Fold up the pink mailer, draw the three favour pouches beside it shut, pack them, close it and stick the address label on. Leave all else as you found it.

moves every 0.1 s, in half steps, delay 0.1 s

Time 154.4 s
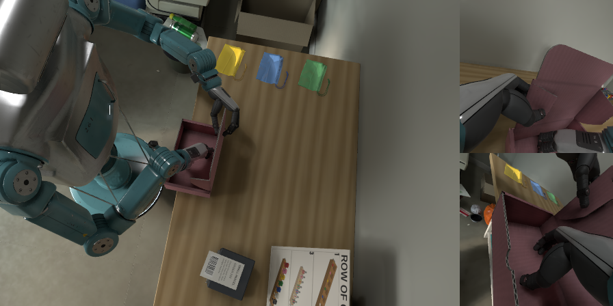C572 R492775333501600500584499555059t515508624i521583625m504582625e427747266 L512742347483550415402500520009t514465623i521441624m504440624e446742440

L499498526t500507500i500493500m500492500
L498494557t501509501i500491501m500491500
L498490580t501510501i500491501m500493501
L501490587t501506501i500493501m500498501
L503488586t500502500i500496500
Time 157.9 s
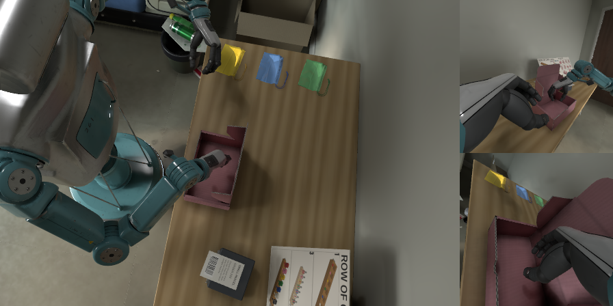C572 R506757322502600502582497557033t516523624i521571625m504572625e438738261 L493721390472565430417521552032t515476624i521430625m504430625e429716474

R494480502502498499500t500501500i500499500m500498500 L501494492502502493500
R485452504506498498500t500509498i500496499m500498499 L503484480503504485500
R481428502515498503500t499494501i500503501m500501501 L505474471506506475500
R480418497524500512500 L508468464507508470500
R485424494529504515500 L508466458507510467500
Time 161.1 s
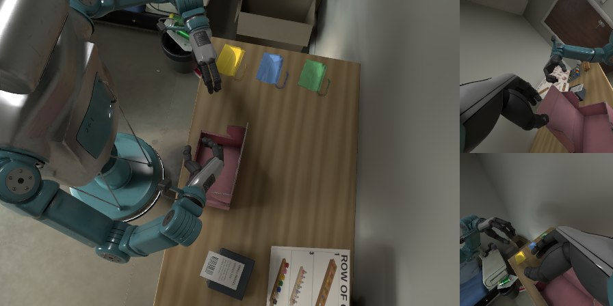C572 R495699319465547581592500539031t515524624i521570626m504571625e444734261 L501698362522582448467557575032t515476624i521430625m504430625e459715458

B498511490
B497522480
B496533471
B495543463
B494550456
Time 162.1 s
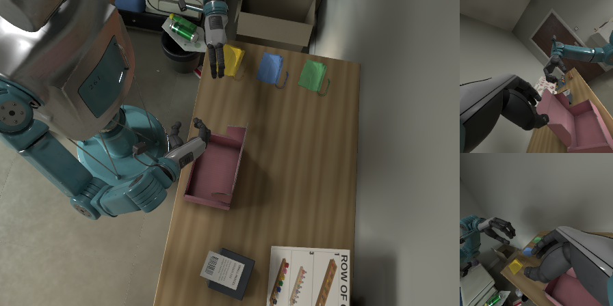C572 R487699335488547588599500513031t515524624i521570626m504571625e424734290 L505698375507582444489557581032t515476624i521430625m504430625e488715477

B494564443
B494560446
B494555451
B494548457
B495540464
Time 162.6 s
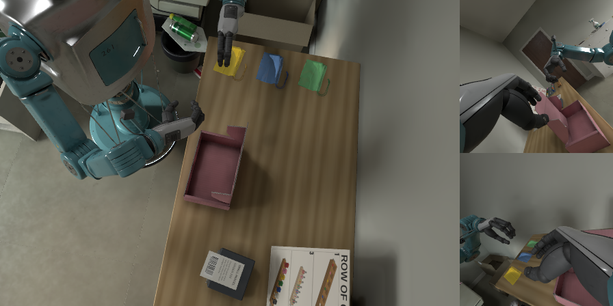C572 R485699348506547588600500493031t515524624i521570626m504571625e413734318 L510698384496582443506557582032t515476624i521430625m504430625e515715487

B496530473
B497520482
B499510490
hold
hold
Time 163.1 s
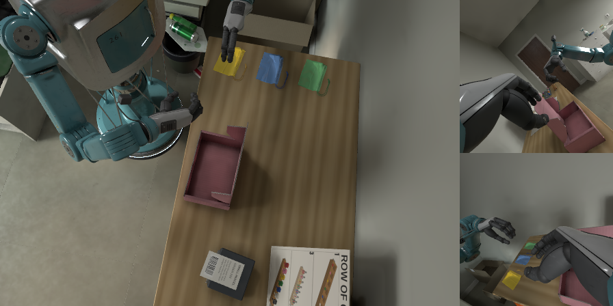C572 R484699353513547587599500485031t515524624i521570626m504571625e411734331 L513698387491582444512557581032t515476624i521430625m504430625e528715490

R499500498
hold
hold
hold
hold
R500506500e495502494 L500506500
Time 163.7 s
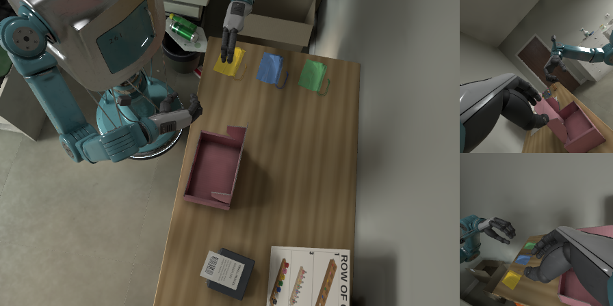C572 R484699353513547588599500485031t515524624i521570626m504571625e411734330 L513698386491582444512557581032t515476624i521430625m504430625e527715490

R502520499e487512483 L502520499e504514502
R502536499e481526475 L503536498e508528504
R502550499501500502500e479538473 L503550498501500502500e509538506
R502558499e477544477 L502558499e508544507
R502550499e484542479 L500550500e508542504
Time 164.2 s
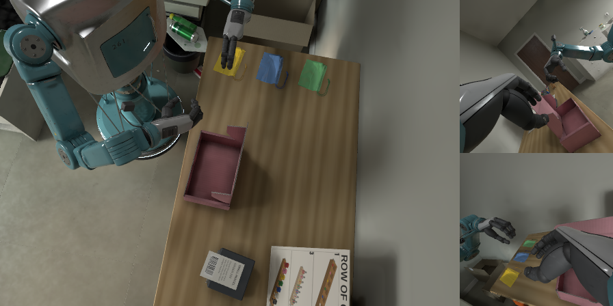C572 R485708353513546588599501485031t515524624i521570626m504571625e407738326 L513707386491582444512557582032t515476624i521430625m504430625e529721491

R500544500e490538480 L500544500e510540503
R500540500e491538479 L500540500e511538502
R498542501e489538478 L500542500e511538502
R498540501e489534476 L498538501e511536502
R498530501e491528472 L497530502499500498500e514532499
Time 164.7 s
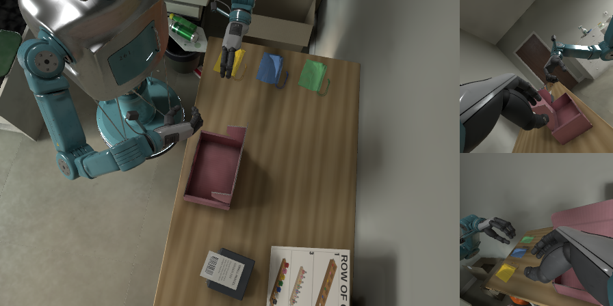C572 R485720353513546588599501485031t515524624i521570626m504571625e404749321 L513718386491582444512557582032t515476624i521430625m504430625e531731492

R498512501499500498500e493512475 Le513518497
Re495500486 L498502501
hold
hold
hold
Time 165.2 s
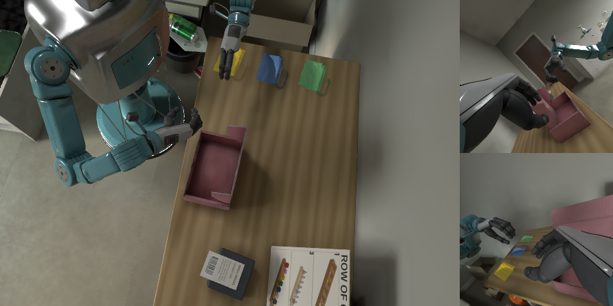C572 R484722353513547587599500485031t515524624i521570626m504571625e402752316 L512721387492582443512557581032t515476624i521430625m504430625e533735492

hold
L506512531515504496500
L511522564530510493500
L512528582536512491500
L509530581538512491500
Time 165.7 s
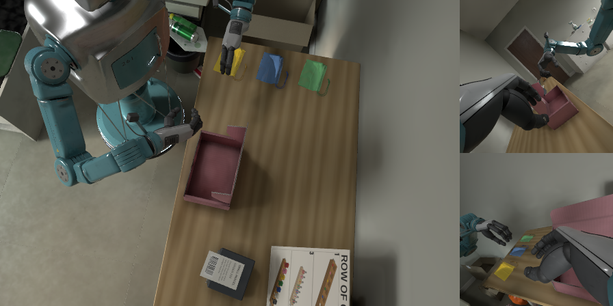C572 R484722353513547587599500485031t515524624i521570626m504571625e402752316 L514724395492589455517545587032t515476624i521430625m504430625e533731497

L506530581538510491500
L507530582538510491500
L509540584538512491500
L512552579537512492500
L516572561531508494500
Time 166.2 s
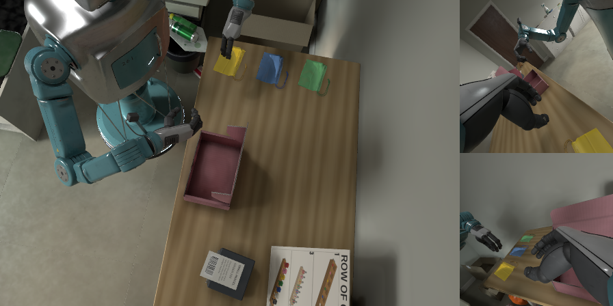C572 R484722353513547587599500485031t515524624i521570626m504571625e402752316 L516734418497599487529513595032t515476624i521430625m504430625e529719510

L519592541522506496500
L514604522
L507594510
L500520503
L497446500
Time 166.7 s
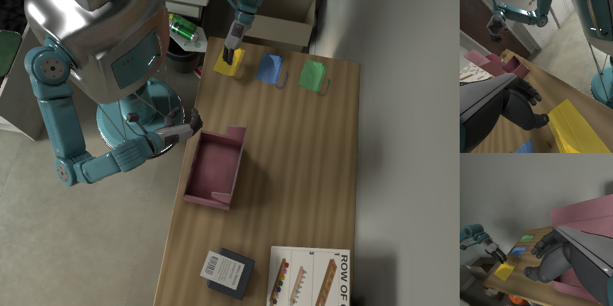C572 R484723353513547587599500485031t515524624i521570626m504571625e402752316 L519756426499600500532500595032t515476624i521430625m504430625e523711519

L498440497
L499484498
L503542500
L502578503
L500562503
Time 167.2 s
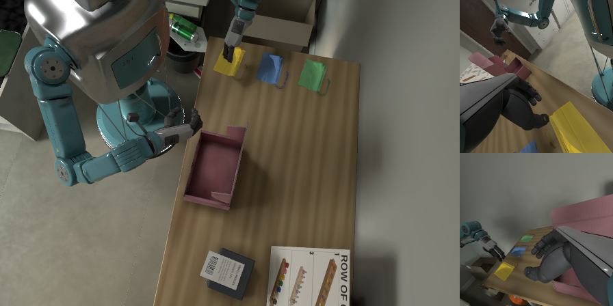C572 R484722353513547587599500485031t515524624i521570626m504571625e402752316 L519753426499600500532500595032t515476624i521430625m504430625e524712518

L500524500
hold
hold
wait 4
L500498500
hold
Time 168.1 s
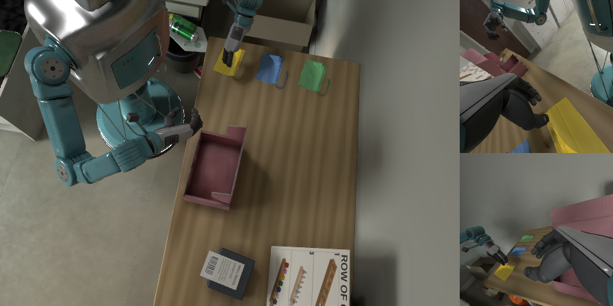C572 R484722353513547587599500485031t515524624i521570626m504571625e402752316 L519758426500600500532500595032t515476624i521430625m504430625e523712519

hold
hold
L498528501
L500556503500502500500
L502570503
L502564503500502500500
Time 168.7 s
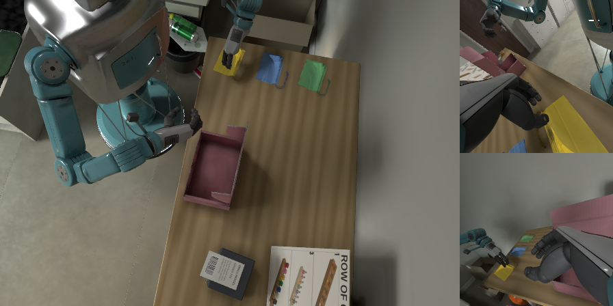C572 R484722353513547587599500485031t515524624i521570626m504571625e402752316 L519764426499600500533500595032t515476624i521430625m504430625e523713519

L501546502
L500528500
L500518500
L501514502
L500510500
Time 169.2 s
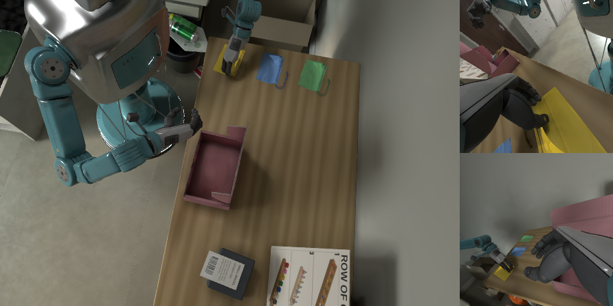C572 R484722353513547587599500485031t515524624i521570626m504571625e402752316 L519775427499600500534500594032t515476624i521430625m504430625e522718519

hold
hold
Lt500494499i500504499m500502499
R500500500 Lt501483496i500511497m500506498
Lt503471490i499519494m500510497
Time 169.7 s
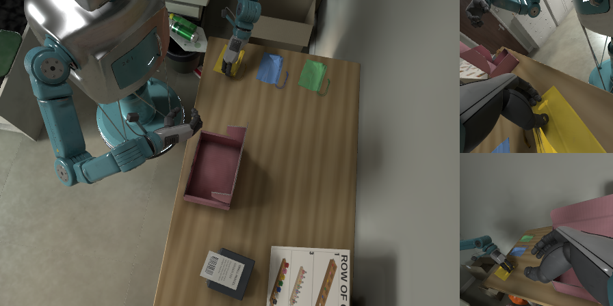C572 R484723353513547587599500485031t515524624i521570626m504571625e402752316 L519776427500600500533500594027t515474623i521433625m504431624e522718519

Lt503471488i499519493m500511497
Lt502480491i499514495m500509497
Lt502483493m500507499
L500498500t502482492i500515495m500506499
L500490500t502481491i500517494m500506499
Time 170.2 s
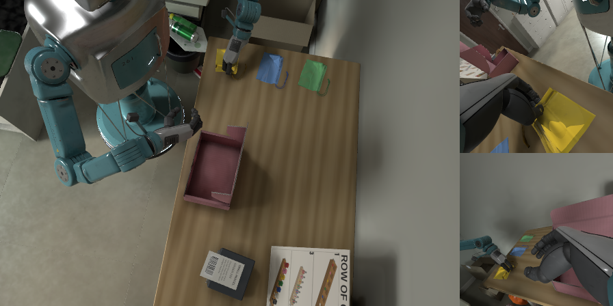C572 R484722353513547587599500485031t515524624i521570626m504571625e402752316 L519776427499600500533500594000t516456620i520442623m504442622e522719519

L498480501t503479490i500519493m500507498
L498476501i499520492m501508497
L500470500t502477489m501508497
L502442499t501477488i496520491m500508497
L500420500t502477488m500506498
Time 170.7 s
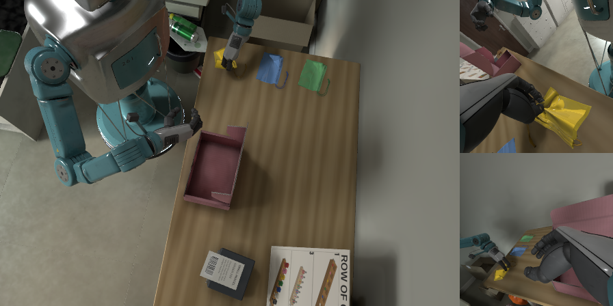C572 R484722353513547587599500485031t515524624i521570626m504571625e402752316 L519770427499600500533500594000t517455620i524444624m505447622e522716519

L500442500i496521490
L500478500500502500500i497522490m501506498
Lt504476488
Lm500507497
Li496522490
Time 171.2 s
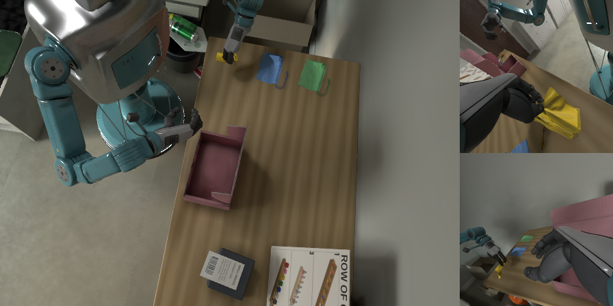C572 R484723353513547587599500485031t515524624i521570626m504571625e402752316 L519760427500600500534500594000t517455621i524444625m505448623e523711519

Lt502475487m500507497
Lt503475486i496524489m501507497
Lt504474486
Li498525488
Lm501508496
hold
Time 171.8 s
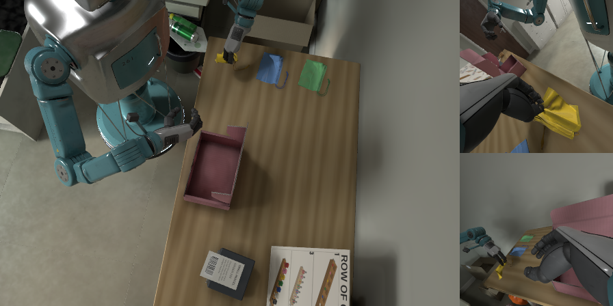C572 R484722353513547587599500485031t515524624i521570626m504571625e402752316 L519760427500600500534500594000t517455622i523444626m504449623e523711519

Lt503473485
hold
L500488500
L500452500
L500416500
L497402502
L493400500
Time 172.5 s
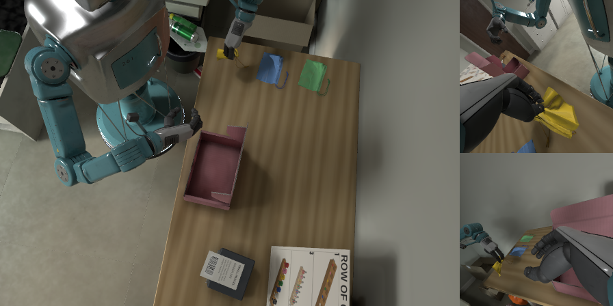C572 R484722353513547587599500485031t515524624i521570626m504571625e402752316 L519751427500600500534500594000t517455622i523444626m504449623e523710519

L484402499
L478410491497498502500
L477428470485494504500
L480448447475492507500
L486466433469490509500
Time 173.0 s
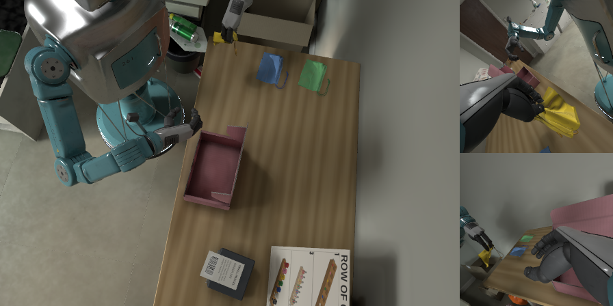C572 R484722353513547587599500485031t515524624i521570626m504571625e402752316 L515727424499600495532505595000t517455622i523444626m504449623e530716509

R506506505 L493478428467490510500
R521526521 L494486426466490511500
R537544535 L497488427466490508500
R543552543 L499488426466490508500
R544552544 L500488424466490508500
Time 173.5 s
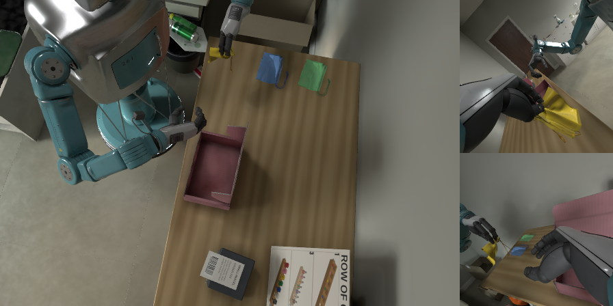C572 R488727357513547587599500485031t515524624i521570626m504571625e404754319 L513721405493594467522533592000t517455622i523444626m504449623e534724500

R544554544 L499490426466490508500
R539548538 L499490436470490507500
R524528522 L498494461481494505500
hold
hold
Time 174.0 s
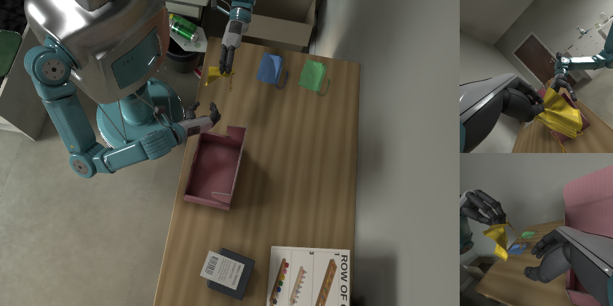C572 R498739367513547587599500485031t515524624i521570626m504571625e409760326 L513717387491583444513556582000t517455622i523444626m504449623e534734490

hold
hold
hold
hold
R499498498
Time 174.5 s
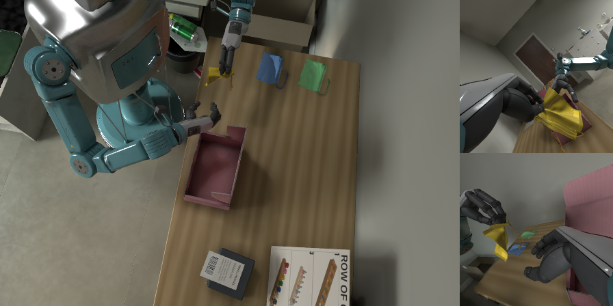C572 R498739367513547587599500485031t515524624i521570626m504571625e409760326 L513717387491582444513557581000t517455622i523444626m504449623e534734490

hold
hold
hold
hold
hold
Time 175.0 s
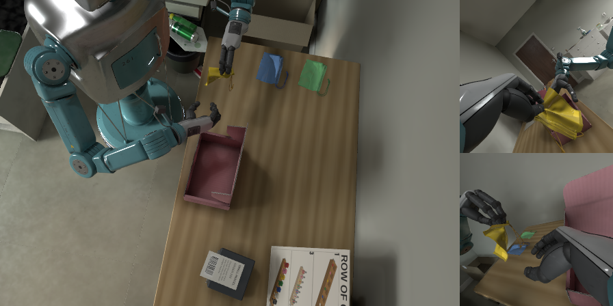C572 R498739366513547587599500485031t515524624i521570626m504571625e409760325 L513717387491582444513557581000t517455622i523444626m504449623e534734490

hold
hold
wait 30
R505500504
R537500522
R571500544
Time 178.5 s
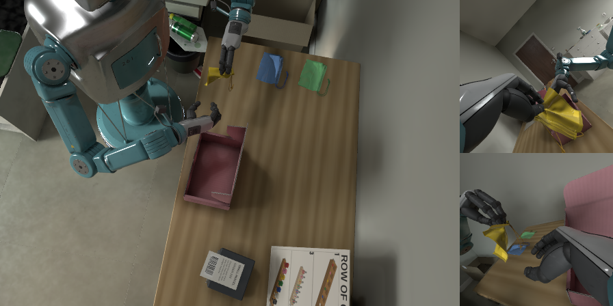C572 R499739367513547587599500485031t515524624i521570626m504570625e409760326 L512717387491582444513557581000t517455622i523444626m504449623e534734490

R590502555
R586504557e573486527
R563508553e547484512
R536514548e523486500
R517520542e508492497
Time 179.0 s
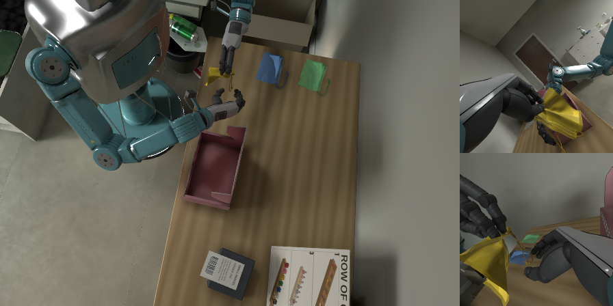C572 R518740381512547587599500486031t515524624i521570626m504570625e426757331 L513717387491582444513557581000t517455622i523444626m504449623e534734490

R508520537e502502503
R504512522502502499500e501504504
Re500504503
hold
Rt500502500i500497500m500497500
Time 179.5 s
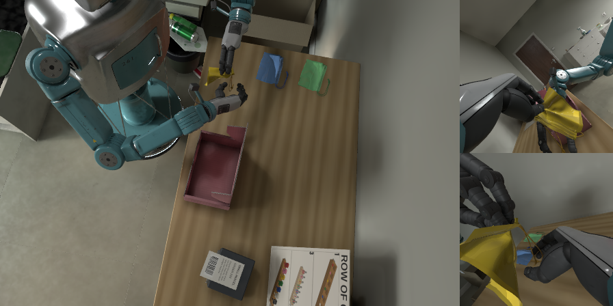C572 R520743387514546588599500485031t515524624i521570626m504570625e427756331 L513717387491582444513557581000t517455622i523444626m504449623e534735490

Rt500505500i500494500m500495500
Rm500495500
Rt500504500i500494500m500495500
Rt500503500i500494500m500495500
Rt500503500i500494500m500494500
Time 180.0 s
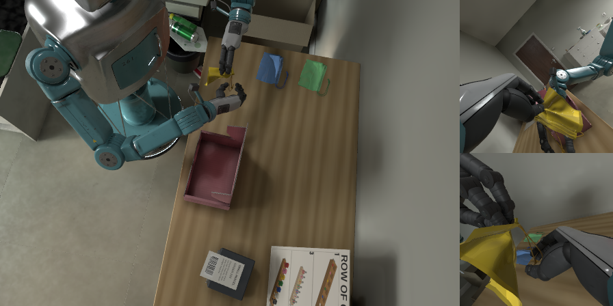C572 R520743387514546588599500485019t515529624i521562626m504564626e427757332 L513717387491582444513557581000t517455622i523444626m504449623e534735490

Rt500503501i500494500m500494500
Rt500504501i500494500m500494500
Rt500505500i500494500m500494500
Rt500507499i500494499m500494499
Rt500507499m500495499
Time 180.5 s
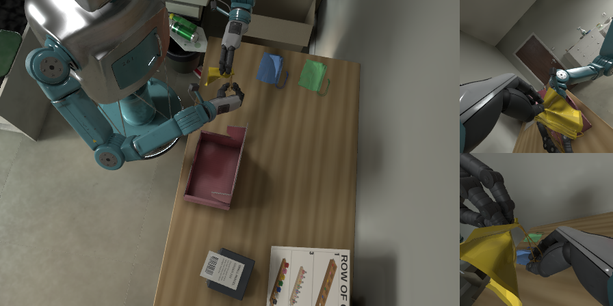C572 R520743387514546588599500485004t515535625i521553626m504555626e427757332 L513717387491582444513557581000t517455622i523444626m504449623e534735490

Rt500505500
Rt500504500m500498500
Rt500505500i500496499m500496500
Rt500506499
Rt500506499m500496500
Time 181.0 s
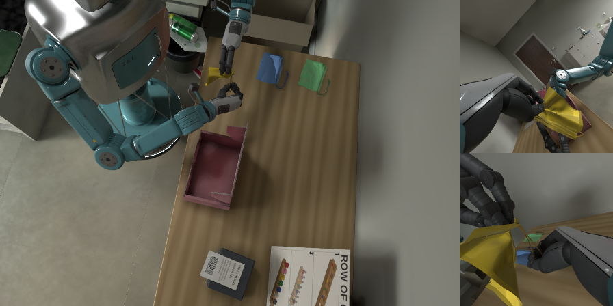C572 R520743387514546588599500485000t515540625i521551625m504550625e427757332 L513717387491582444513557581000t517455622i523444626m504449623e534735490

Rt500506499i500497499m500499500
Rt501515494i499491496m500496497
Rt503528487i498482492m501491495
Rt505536480i497476488m501488493
Ri497476487
